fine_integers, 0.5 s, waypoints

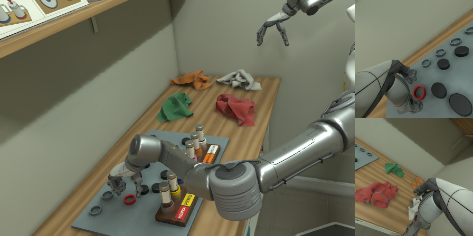R 472 -399 1103, 0 0 -100, 100 0 0, 104, tips 9 -10 133, 25 112 135, 7 113 135, -11 113 131. L 711 461 854, -1 0 -100, -99 -14 1, 56, tips 13 -15 134, 26 -87 136, 7 -87 135, -11 -43 71. Base. Camera 64 1085 1602, 48 -73 -49, -86 -49 -12
47176,-39875,110262,-22201,-22204,-4,10370,876,-996,13308,2489,11224,13492,652,11268,13535,-1137,11308,13135,71062,46133,85443,23692,-20508,-55,5565,1272,-1482,13391,2554,-8656,13554,696,-8678,13509,-1065,-4341,7130,0,0,0

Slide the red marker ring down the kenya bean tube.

47082,-39847,110223,-22203,-22202,3,10370,876,-994,13308,2491,11222,13493,654,11266,13535,-1140,11305,13136,71300,46219,84710,23786,-20555,-8,5417,1306,-1688,13390,2553,-8463,13555,695,-8529,13511,-1068,-4364,7128,-7,12,-4
